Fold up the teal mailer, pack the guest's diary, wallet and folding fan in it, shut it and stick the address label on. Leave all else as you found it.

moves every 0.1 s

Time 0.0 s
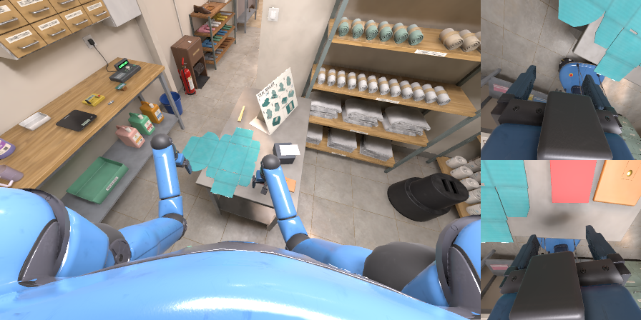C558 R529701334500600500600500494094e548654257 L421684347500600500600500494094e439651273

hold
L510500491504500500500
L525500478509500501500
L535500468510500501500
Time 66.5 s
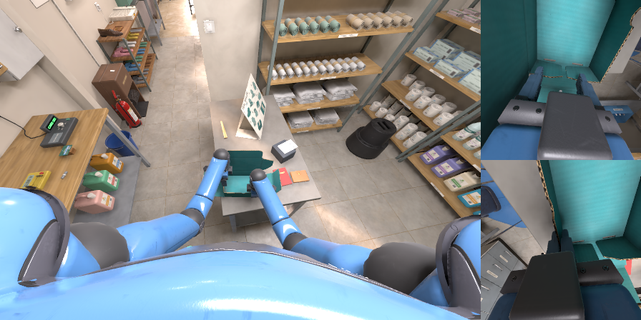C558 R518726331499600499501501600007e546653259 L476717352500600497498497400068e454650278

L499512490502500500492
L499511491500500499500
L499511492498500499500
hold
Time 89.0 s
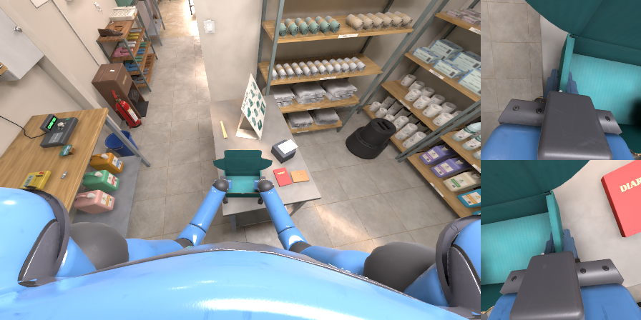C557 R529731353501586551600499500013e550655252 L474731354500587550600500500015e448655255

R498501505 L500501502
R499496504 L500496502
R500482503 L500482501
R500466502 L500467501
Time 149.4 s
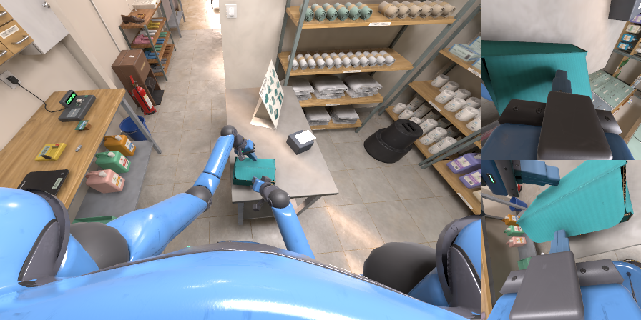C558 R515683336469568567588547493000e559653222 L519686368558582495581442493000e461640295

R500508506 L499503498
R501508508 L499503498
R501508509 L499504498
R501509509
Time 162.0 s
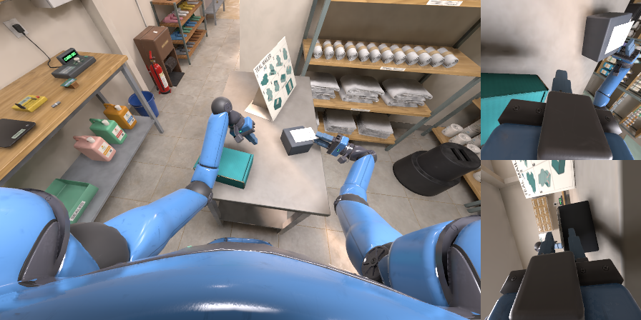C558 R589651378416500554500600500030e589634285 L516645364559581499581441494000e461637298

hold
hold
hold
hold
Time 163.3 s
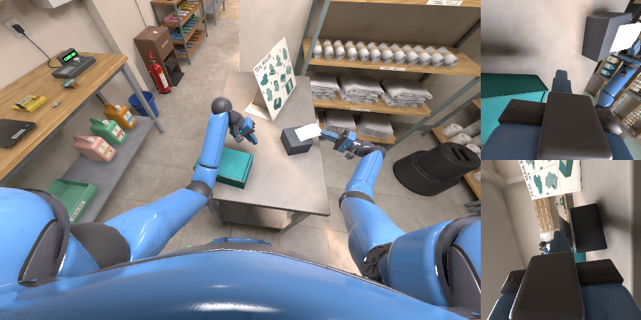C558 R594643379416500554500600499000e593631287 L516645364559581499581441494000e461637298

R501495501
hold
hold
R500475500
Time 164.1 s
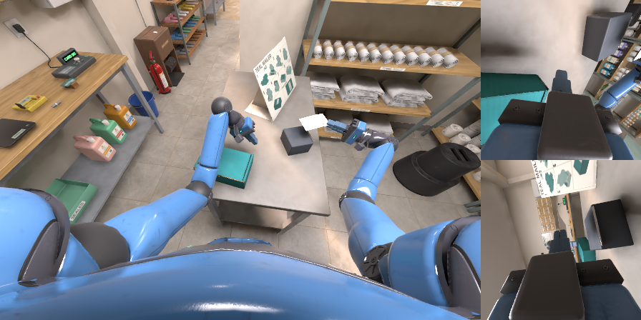C558 R595629379416501554500600499000e593632287 L516645364559581499581441494000e462637299

hold
B500501500
B499504498
B497510495
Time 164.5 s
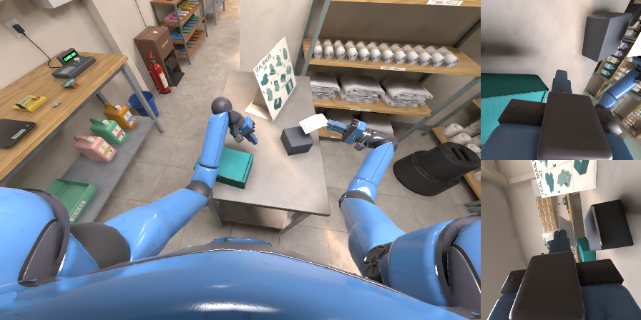C558 R594630379416500554500600499000e592632286 L516645364559581499581441494000e461637298

B496517491
B495524487
B493530484
B491536481
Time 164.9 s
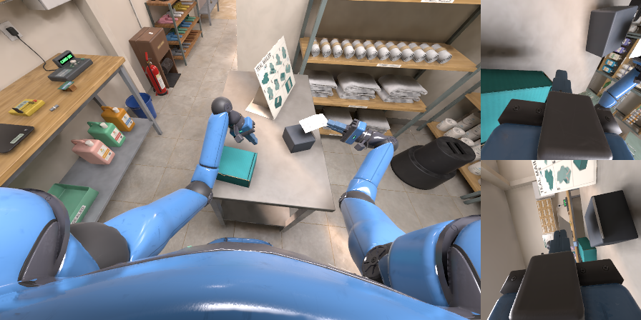C558 R594630379416500554500600500000e591632285 L516645364559581499581442494000e460637298

B490541477
B489546474
B489551472
B488555470
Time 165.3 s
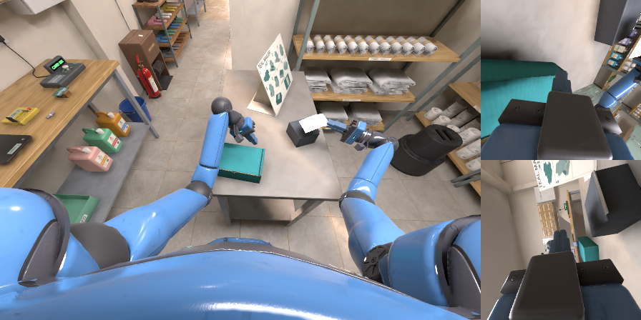C558 R594630379416500554500600500000e592632287 L516645364559581499581442494000e461637299

B487559468
B486561467
B486562466
B486563466
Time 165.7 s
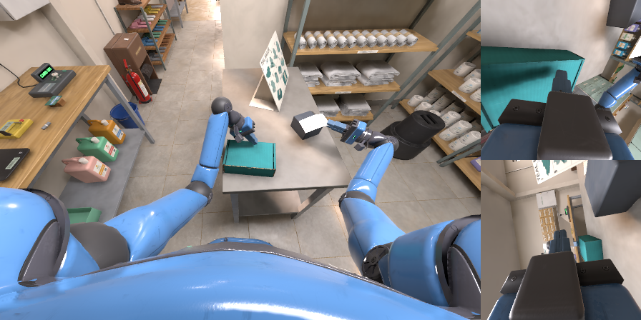C558 R595629379416500554500600500000e593632287 L516645364559581499581441494000e461637298

B487564466
B487563465
B486562466
B486559468
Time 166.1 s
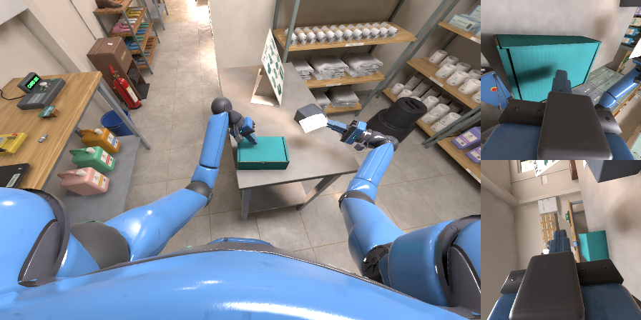C558 R595629379416500554500600499000e593632286 L516645364559581499581441494000e462637298

B488556469
B489553471
B489549474
B490543476
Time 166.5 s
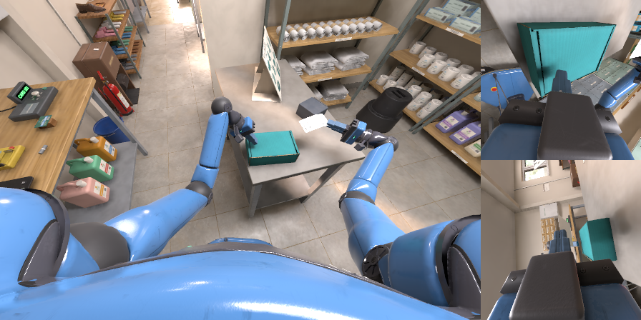C558 R595629379416500554500600500000e593632287 L516645364559581499581441494000e462637298

B491538479
B492532482
B493526486
B495519490
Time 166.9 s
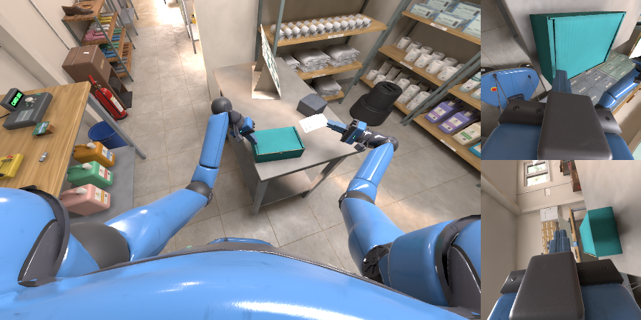C558 R595629379416500554500600500000e593632287 L516645364559581499581441494000e462637299

B497513493
hold
hold
R502501500
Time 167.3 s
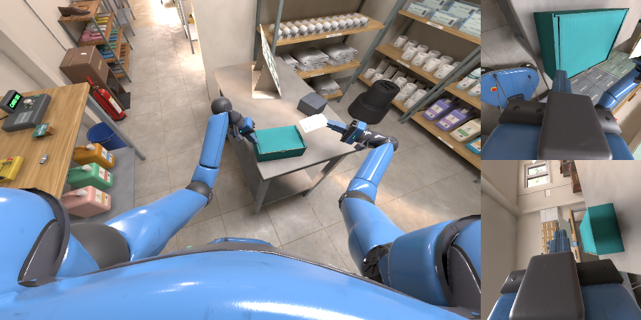C558 R595629379416500554500600500000e593632287 L516645364559581499581441494000e462637298

hold
hold
hold
hold
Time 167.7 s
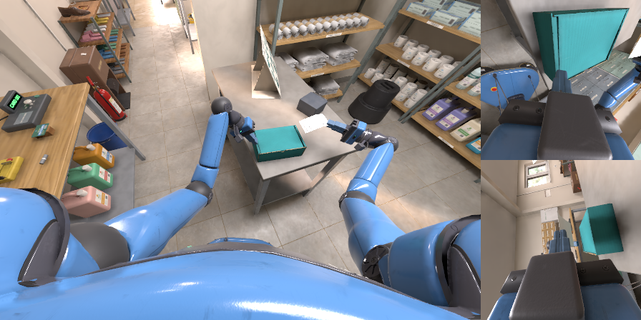C558 R595629379416500554500600500000e593632287 L516645364559581499581441494000e462637298

hold
hold
R493501504493508494500 L502497504501498501500
R486501508486516488500 L504494509502497501500
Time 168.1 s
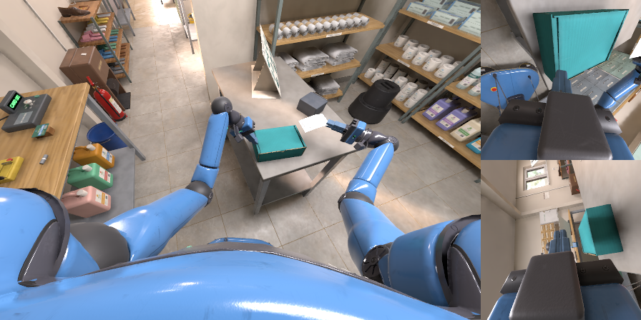C558 R593630380418506557504600495000e590634285 L516645365558581500581442495000e461637298

R480499506485520487500 L505493511502497501500
R476497503488522489500 L505493511502497501500
R472496500490524490500 L505493511503496501500
R467497498493529492500 L505492512503496501500
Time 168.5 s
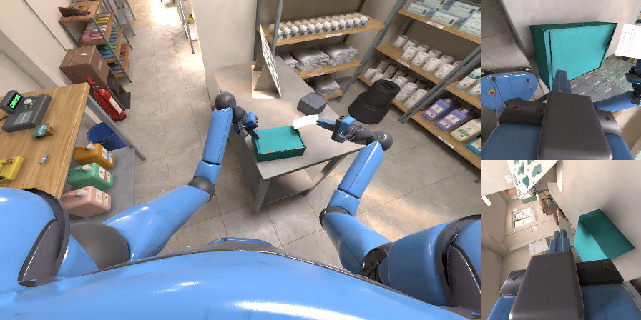C558 R583629382445532577516595472000e577644276 L519642370557582506582443497000e464634301

R463498494496533496500 L506492513503495502500
R467499491500534501500 L506491513503495502500
R476501490502533505500 L506491513503496501500
R482505489504530507500 L506492513503496501500
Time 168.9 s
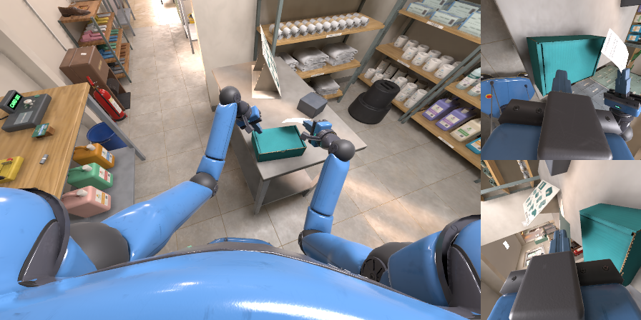C558 R571629379483536592502593464000e559653260 L521638375554583512584445500000e467631304

R485507490505527508500 L507492514503495502500
R486507490506524507500 L508492513503495502500
R486507490506522505500 L510493512503496502500
R484507490507520503500 L511494510503496501500
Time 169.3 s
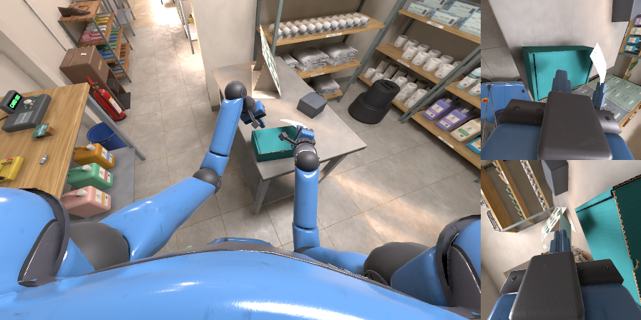C558 R563632374520528594478595477000e553655249 L525635381551584520585448503000e470628307

R483508490508518500500 L512495509503495501500
R482510489507517495500 L514496507503495502500
R480512488507516490500 L515497505503495502500
R476514485507515484500 L515499504503496501500
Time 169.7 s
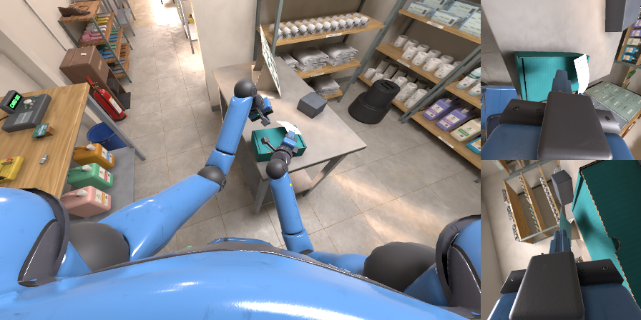C558 R555636370542517589479597491000e551655246 L530633384547584526586449507000e474625307

R474514483506513480500 L515499503503496501500
R483507489504507486500 L516499503503495502500
R495501497 L516499502503495502500
L516500502503496501500
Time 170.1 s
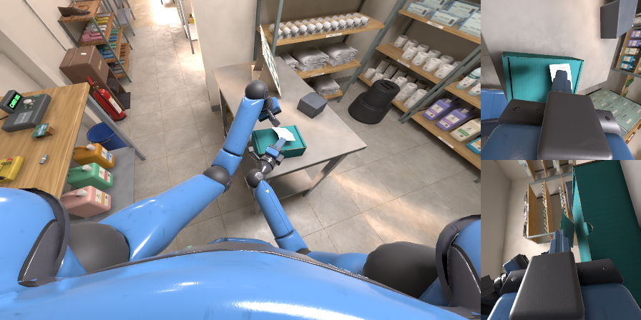C558 R547640364556500583500600500000e550655246 L538633386543584534587451511000e479624306

L515501502503496501500
R500500500 L514500502503496501500
L512499502502496502500
L511499502502497501500
